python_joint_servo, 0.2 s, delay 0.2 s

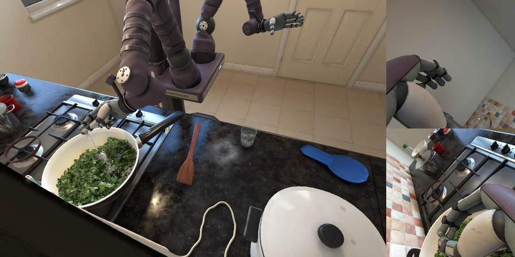R joints 37 -2 -36 100 106 -73 29, 1 -757 1139, -42 -85 -32, -77 52 -37, 0, tips 16 36 139, 24 48 140, 8 47 140, -9 36 58, -23 36 52. L joints 6 13 -9 141 135 82 -105, 509 67 1180, 46 -88 9, -79 -46 -41, 114, tips 15 24 137, 21 -109 141, 4 -109 141, -13 -110 136, -28 -111 118. Torso joints 526. Camera 508 -1010 1587, -30 60 -74, 92 38 -7
right.servo_j([0.648, -0.029, -0.621, 1.744, 1.851, -1.278, 0.514])
right.gripper.move(0.000)
right.move_thumb(0.016, 0.036, 0.139)
right.move_index(0.024, 0.048, 0.140)
right.move_middle(0.008, 0.047, 0.140)
right.move_ring(-0.009, 0.036, 0.058)
right.move_little(-0.023, 0.036, 0.052)
left.servo_j([0.098, 0.234, -0.151, 2.466, 2.361, 1.434, -1.838])
left.gripper.move(0.114)
left.move_thumb(0.015, 0.024, 0.137)
left.move_index(0.021, -0.109, 0.141)
left.move_middle(0.004, -0.109, 0.141)
left.move_ring(-0.013, -0.110, 0.136)
left.move_little(-0.028, -0.111, 0.118)
torso.move(0.526)

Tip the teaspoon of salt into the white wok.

right.servo_j([0.641, 0.104, -0.614, 1.634, 1.845, -1.399, 0.378])
right.move_thumb(0.017, 0.054, 0.133)
right.move_index(0.022, 0.041, 0.137)
right.move_middle(0.006, 0.035, 0.133)
right.move_ring(-0.009, 0.037, 0.058)
right.move_little(-0.023, 0.036, 0.051)
